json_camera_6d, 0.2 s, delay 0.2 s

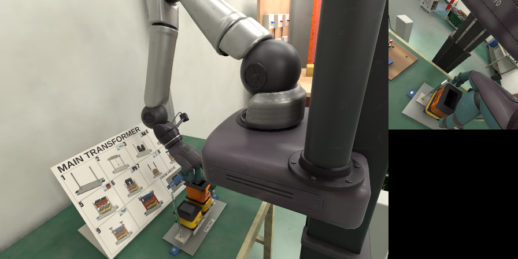R 11 159 628, 11 91 39, 83 13 -55, 82, tips 15 -2 125, 24 95 126, 7 95 125, -10 40 66, -22 39 60. Base. Camera 539, -12 -90 -42
{"arm": {"position": [0.011, 0.159, 0.628], "rotation": [0.550, -0.388, 0.739, 0.827, 0.132, -0.546], "gripper": 0.082, "thumb": [0.015, -0.002, 0.125], "index": [0.024, 0.095, 0.126], "middle": [0.007, 0.095, 0.125], "ring": [-0.010, 0.040, 0.066], "little": [-0.022, 0.039, 0.060]}, "base": [0.000, 0.000, 0.000]}

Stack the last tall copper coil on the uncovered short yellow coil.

{"arm": {"position": [0.010, 0.124, 0.612], "rotation": [0.549, -0.392, 0.738, 0.831, 0.161, -0.533], "gripper": 0.083, "thumb": [0.015, -0.002, 0.125], "index": [0.024, 0.096, 0.125], "middle": [0.007, 0.096, 0.125], "ring": [-0.010, 0.040, 0.066], "little": [-0.021, 0.039, 0.059]}, "base": [0.000, 0.000, 0.000]}
